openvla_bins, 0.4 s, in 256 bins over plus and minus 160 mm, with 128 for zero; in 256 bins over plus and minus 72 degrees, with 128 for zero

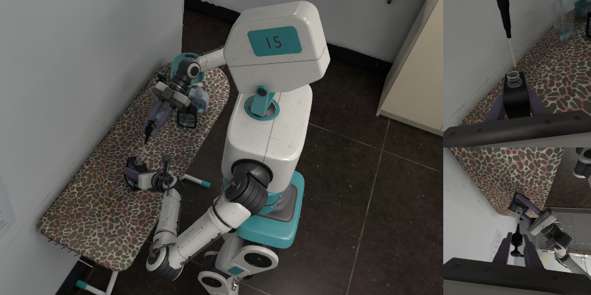R -252 -60 1618, -53 85 -7, 82 49 -28, 29. L -328 83 1715, -66 -18 73, 75 -11 65, 45. Base. Camera 2207, 10 -62 -78

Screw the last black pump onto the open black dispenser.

128 128 128 128 128 128 0 128 128 128 128 128 128 69 128 128 128
